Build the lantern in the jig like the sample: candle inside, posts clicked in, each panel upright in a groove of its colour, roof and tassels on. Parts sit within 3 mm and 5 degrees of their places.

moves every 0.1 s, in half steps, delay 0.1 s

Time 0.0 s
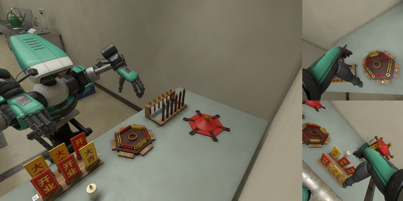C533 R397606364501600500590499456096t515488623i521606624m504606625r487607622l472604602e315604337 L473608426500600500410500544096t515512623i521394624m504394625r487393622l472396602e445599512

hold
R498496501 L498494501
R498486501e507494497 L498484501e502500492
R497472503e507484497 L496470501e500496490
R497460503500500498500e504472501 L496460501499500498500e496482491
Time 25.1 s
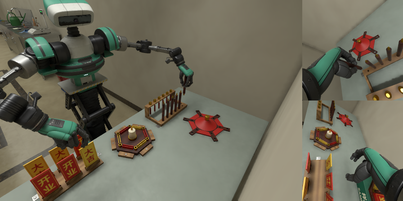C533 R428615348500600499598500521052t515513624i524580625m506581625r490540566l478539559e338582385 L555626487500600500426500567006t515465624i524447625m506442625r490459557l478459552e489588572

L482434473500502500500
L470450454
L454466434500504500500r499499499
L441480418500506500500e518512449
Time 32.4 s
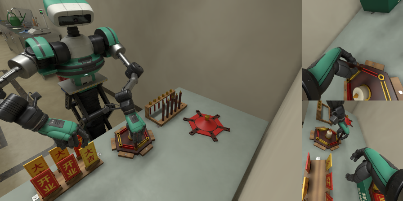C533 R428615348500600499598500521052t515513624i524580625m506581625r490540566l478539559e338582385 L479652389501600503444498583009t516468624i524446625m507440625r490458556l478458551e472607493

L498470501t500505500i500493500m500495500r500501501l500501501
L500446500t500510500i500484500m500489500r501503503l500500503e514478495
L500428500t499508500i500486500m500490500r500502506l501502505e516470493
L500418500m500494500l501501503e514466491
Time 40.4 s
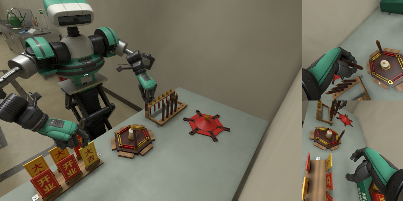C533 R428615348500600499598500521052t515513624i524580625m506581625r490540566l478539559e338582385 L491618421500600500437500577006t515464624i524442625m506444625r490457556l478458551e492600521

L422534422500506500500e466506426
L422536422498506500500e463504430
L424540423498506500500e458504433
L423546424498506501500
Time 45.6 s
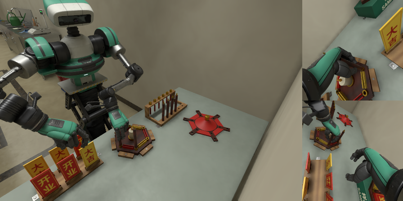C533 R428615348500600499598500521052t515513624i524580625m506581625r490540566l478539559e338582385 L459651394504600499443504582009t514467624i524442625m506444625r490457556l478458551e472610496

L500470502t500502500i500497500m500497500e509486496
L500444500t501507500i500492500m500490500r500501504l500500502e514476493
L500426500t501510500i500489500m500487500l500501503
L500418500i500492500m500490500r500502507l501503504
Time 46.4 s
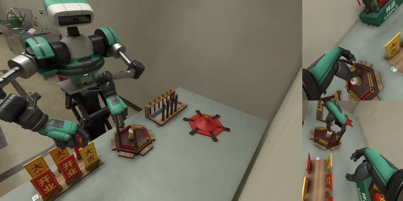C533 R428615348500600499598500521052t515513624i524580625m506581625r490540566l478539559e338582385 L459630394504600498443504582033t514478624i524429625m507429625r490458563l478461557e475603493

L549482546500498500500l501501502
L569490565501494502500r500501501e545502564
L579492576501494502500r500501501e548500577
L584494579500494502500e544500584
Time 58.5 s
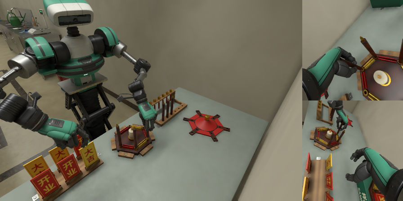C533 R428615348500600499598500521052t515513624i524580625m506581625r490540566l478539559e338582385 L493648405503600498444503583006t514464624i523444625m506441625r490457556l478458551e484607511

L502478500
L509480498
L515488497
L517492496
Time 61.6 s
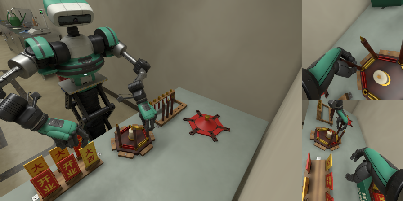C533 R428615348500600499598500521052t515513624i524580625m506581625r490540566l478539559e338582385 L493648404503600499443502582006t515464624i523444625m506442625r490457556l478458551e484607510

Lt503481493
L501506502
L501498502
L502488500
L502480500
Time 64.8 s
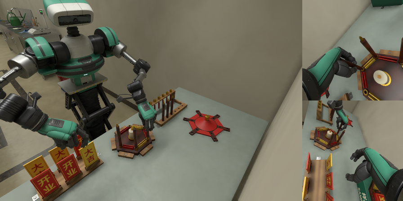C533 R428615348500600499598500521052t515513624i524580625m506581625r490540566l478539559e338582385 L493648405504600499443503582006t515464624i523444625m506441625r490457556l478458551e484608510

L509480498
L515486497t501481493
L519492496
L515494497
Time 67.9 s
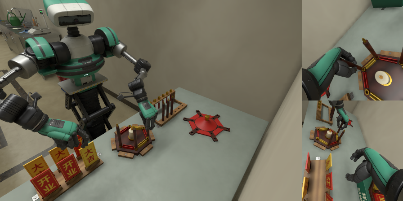C533 R428615348500600499598500521052t515513624i524580625m506581625r490540566l478539559e338582385 L494645404503600499443503582006t515464624i523444625m506441625r490457556l478458551e485606510

hold
hold
hold
L492504500500500502500
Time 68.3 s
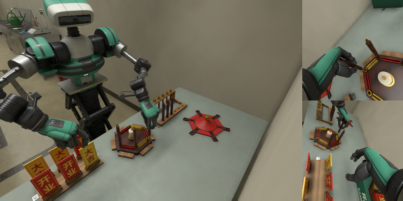C533 R428615348500600499598500521052t515513624i524580625m506581625r490540566l478539559e338582385 L496644404503600499444502583006t515464624i523444625m506441625r490457556l478458551e485606510

L485508503
L487510503500500502500
L493510503500500502500
hold
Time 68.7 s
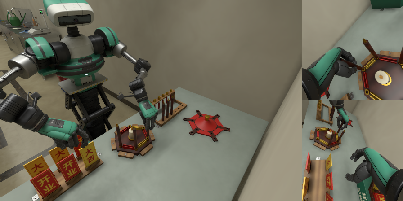C533 R428615348500600499598500521052t515513624i524580625m506581625r490540566l478539559e338582385 L494646405502600499444502583006t515464624i523444625m506441625r490457556l478458551e485607511

hold
hold
L500500500
L498502500
L498506500
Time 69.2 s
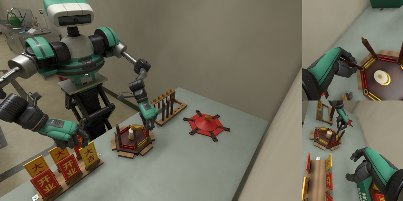C533 R428615348500600499598500521052t515513624i524580625m506581625r490540566l478539559e338582385 L494647405501600499444502583006t515464624i523444625m506441625r490457556l478458551e484607511

L500506500
L500506500
L500508500
hold
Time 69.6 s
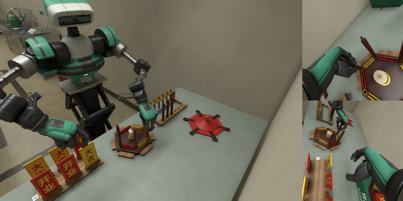C533 R428615348500600499598500521052t515513624i524580625m506581625r490540566l478539559e338582385 L493648404501600499444502583006t515464624i523444625m506441625r490457556l478458551e484607511

hold
hold
L500506500
L500514500
L500526502
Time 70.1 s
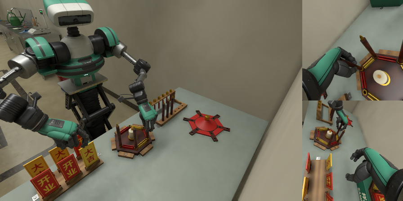C533 R428615348500600499598500521052t515513624i524580625m506581625r490540566l478539559e338582385 L493649404501600499444502583006t515464624i523444625m506441625r490457556l478458551e484608511

L500532500
L500536502
L500542502e497506503
hold
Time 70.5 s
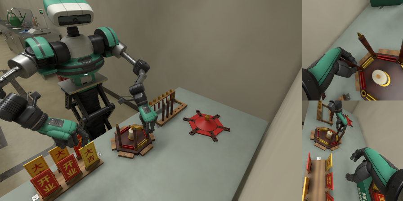C533 R428615348501600499598500521052t515513624i524580625m506581625r490540566l478539559e338582385 L493652404502600497444503583006t515465624i523445625m506442625r490457556l478458551e483609511

hold
L501526502
L500514502
L500504502
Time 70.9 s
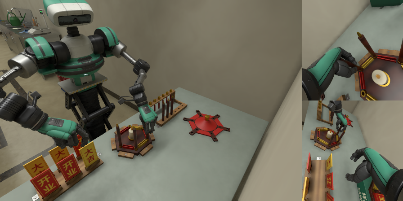C533 R428615349501600499598500521052t515513624i524580625m506581625r490540566l478539559e338582385 L493652404501600497444503583006t515465624i523445624m506442625r490457556l478458551e484608511

L500496502
L500494502
hold
Lm500510495
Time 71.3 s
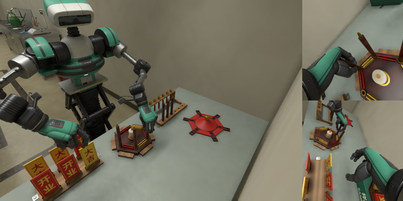C533 R428615348500600499598500521052t515513624i524580625m506581625r490540566l478539559e338582385 L493651404501600498444502583006t515465624i523445625m506441625r490457556l478458551e484608511

hold
L500496500t501486495i499506498m500508497
L500500500t500495498i500502499m500503499
L500502500t500501500i500499500m500499500
Lt500501500m500498500
L500500502t500501500i499498500m500498500
L500488502t500502500i500498500m500498500
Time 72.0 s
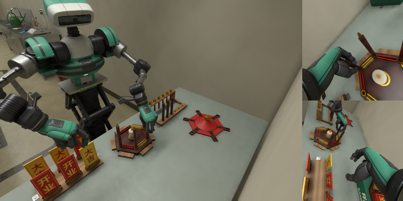C533 R428615348500600499598500521052t515513624i524580625m506581625r490540566l478539559e338582385 L493651404501600498444502583010t515467624i524443625m506440626r490457556l478458551e484608511

L500472500t500505500i500493500m500495500r500501501l500501501
L500448500t500510500i500486500m500489500r500501502
L500430502t500509500m500491500r500502506l501502505
L500420502i500493500r500501504l501501503
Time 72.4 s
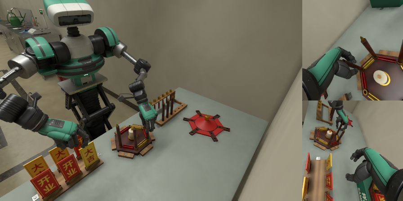C533 R428615348500600499598500521052t515513624i524580625m506581625r490540566l478539559e338582385 L493646404501600499444502583021t515472624i523436625m506434626r490458557l478459551e485607511

L500420500r501503504l501501506
L501430502r500501505
L504442509l500501504e512474501
L516456526500496500500l500500502e518480519
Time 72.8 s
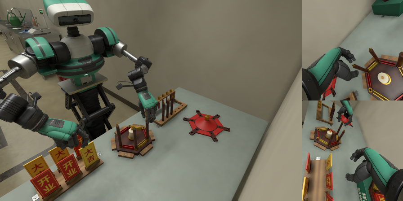C533 R428615348500600499598500521052t515513624i524580625m506581625r490540566l478539559e338582385 L494630405501600498444502583034t515477624i523429625m506429626r490461563l479461557e487601509

L530468546
L548480569500494500500r500500501
L558486585501490502500
L562492595501488502500
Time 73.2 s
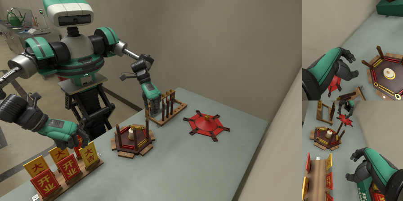C533 R428615348500600499598500521052t515513624i524580625m506581625r490540566l478539559e338582385 L499623413501600498442502581034t515478624i523429625m506429626r490460565l478461559e491599516

L562498595502488500500
L562506595502488500500
L562510595502488500500e506488590
L563514593500490500500e501484591
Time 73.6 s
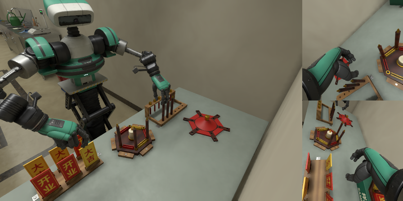C533 R428615348500600499598500521052t515513624i524580625m506581625r490540566l478539559e338582385 L513622433501600499435501576034t515478624i523429625m506429626r490460566l478461559e494599534

L563518593500490500500e496482587
L561528592501490502500
L556530585502490500500
L543538563502492500500
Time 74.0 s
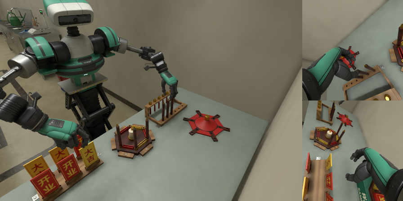C533 R428615348500600499598500521052t515513624i524580625m506581625r490540566l478539559e338582385 L526626452500600499429501571034t515478624i523429625m506429626r490460566l478461559e494595553

L527544541
L514558520500498500500
L505572505
L500584500
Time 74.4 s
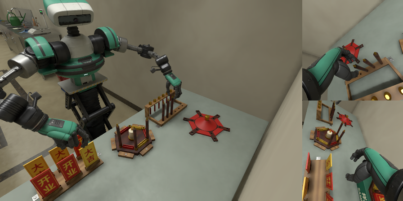C533 R428615348500600499598500521052t515513624i524580625m506581625r490540566l478539559e338582385 L532636462500600500427500568034t515478624i523429625m506429626r490460566l478461559e491595561

L498582500
L500560500
L500536500
L500520500
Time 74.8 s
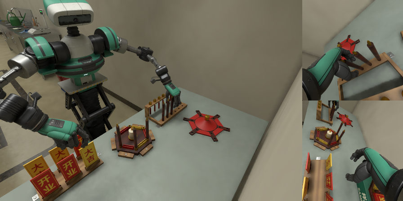C533 R428615348500600499598500521052t515513624i524580625m506581625r490540566l478539559e338582385 L532652462500600500426500568034t515478624i523429625m506429626r490460566l478461559e489600561

L500512500
hold
L500500500
hold
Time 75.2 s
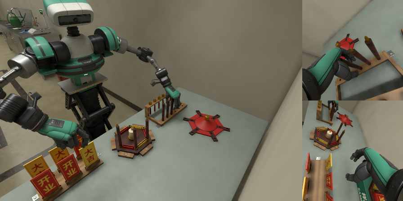C533 R428615348500600499598500521052t515513624i524580625m506581625r490540566l478539559e338582385 L532655462500600500426500568034t515478624i523429625m506429626r490460566l478461559e489601561

hold
Lt500495500i500504500m500506500
L500500500
Lt500495500i500504500m500506500
Lt500495500i500504500m500506499
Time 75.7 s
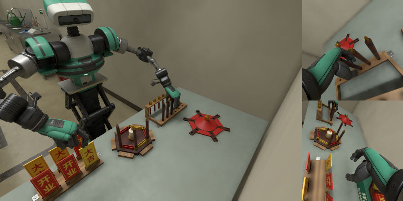C533 R428615348500600499598500521052t515513624i524580625m506581625r490540566l478539559e338582385 L532655462500600500426501568026t515474624i523432625m506434626r490460566l478461559e489601561

Lt500496500i500504500m500506500
Lt500496500i500504500m500505500
Lt500496500i500504500m500505500
Lt500495500i500504500m500506500
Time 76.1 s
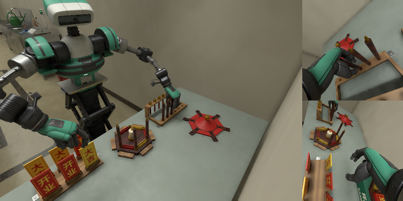C533 R428615348500600499598500521052t515513624i524580625m506581625r490540566l478539559e338582385 L532655462500600500426501568015t515469624i523437625m506440626r490460566l478461559e489601561

Lt500495500i500504500m500506500
Lt500500499i500504500m500500499
Li500504500
Li500505500
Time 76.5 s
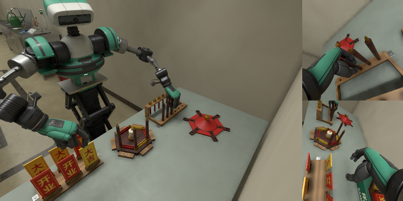C533 R428615348500600499598500521052t515513624i524580625m506581625r490540566l478539559e338582385 L532655462500600500426501568011t516468625i524442625m506442626r490460566l478461559e489601561

Li500505500
Lt500496499i500501499m500502499
Lt501490497i499502498m500504498r500499498l501500498
Lt501490498r500500497
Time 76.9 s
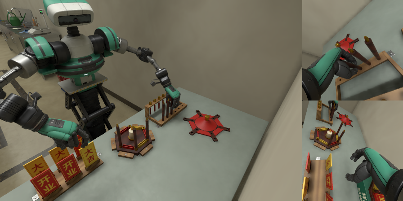C533 R428615348500600499598500521052t515513624i524580625m506581625r490540566l478539559e338582385 L532655462500600500426500568010t515468624i524444625m506442625r490460566l478461559e489601561

L500492500t501490497i499504498m500505498l501500497
L500480500t501489497i499505498m499506498r500500497
L500462500t501488496i499506498r500500497l501500498
L498444500l500500498
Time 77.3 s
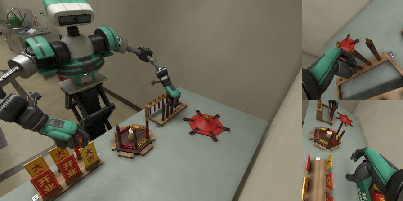C533 R428615348500600499598500521052t515513624i524580625m506581625r490540566l478539559e338582385 L532652462500600500426500568008t516466624i524444625m506442625r490460562l479461556e489600561

L498424501r500500497l500500498
L500402500l500500498e514466501
L496390499500498500500t500488496m500507497r500499497l500499498
L489390495500496500500l500499498
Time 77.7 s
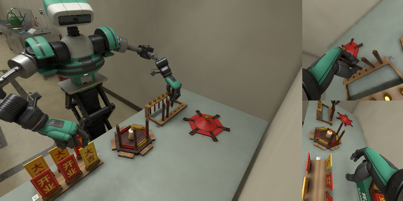C533 R428615348500600499598500521052t515513624i524580625m506581625r490540566l478539559e338582385 L532635462501600499426501568007t516466623i524445624m506442625r490460559l479460554e491596561

L476402488501496502500r500499498l500499498
L460416478501494502500t500486495i499506498m500508496
L439434469500494500500t501484495i498507498m500509496r500499499l500499499
L425450462500492500500t501483494l500499499
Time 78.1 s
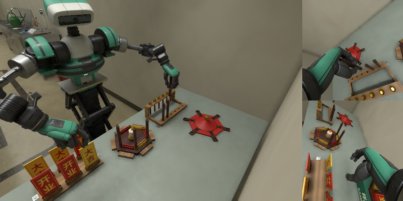C533 R428615348500600499598500521052t515513624i524580625m506581625r490540566l478539559e338582385 L526616459500600500424500565007t516466623i524445624m506442625r490459557l478459552e494591557

L412468455502490500500r500499499
L403482449502490500500r499499499
L397496447500490500500e505514425
L397508447500488500500e500514422
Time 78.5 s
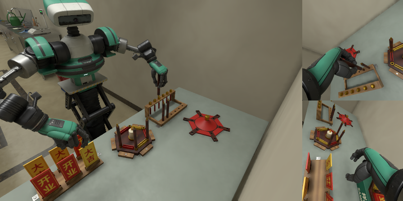C533 R428615348500600499598500521052t515513624i524580625m506581625r490540566l478539559e338582385 L507610450500600500419500559007t516465623i523445625m506442625r490458556l478458551e496593545

L399518448500488500500
L401522448500490500500
L401530450501490502500
L403536451501488502500
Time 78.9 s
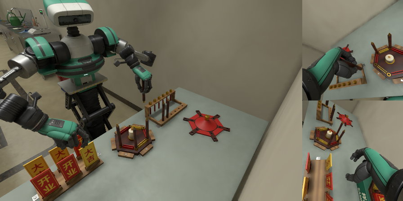C533 R428615348500600499598500521052t515513624i524580625m506581625r490540566l478539559e338582385 L486614439500600500415501553007t516465623i523445625m506442625r490458556l478458551e494597528

L405540451500488500500e472510417
L405544451500490500500e479486423
L409550452500490500500t500484494i499507497m500510495r500499500e482470426
L412556455500492500500e478468427
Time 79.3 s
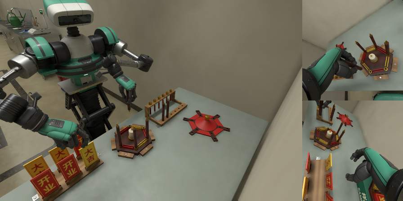C533 R428615348500600499598500521052t515513624i524580625m506581625r490540566l478539559e338582385 L466622428500600500411500545007t516465623i523445625m506442625r490458556l478458551e489599511

L417562458500492502500e473468430
L427568462500492502500e470470435
L445562473500494500500e473480450
L467550484500496500500e478498472
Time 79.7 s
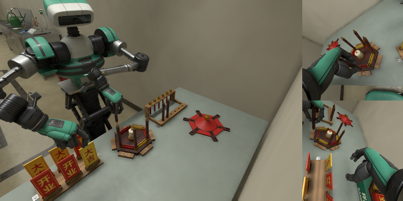C533 R428615348500600499598500521052t515513624i524580625m506581625r490540566l478539559e338582385 L450636420500600501408500540006t516465623i524445625m507442625r490457556l478458551e483592496

L485534492
L495520497t499487496i498505498m499509496
L498510501t499490497i499503499m499507497
L500502500
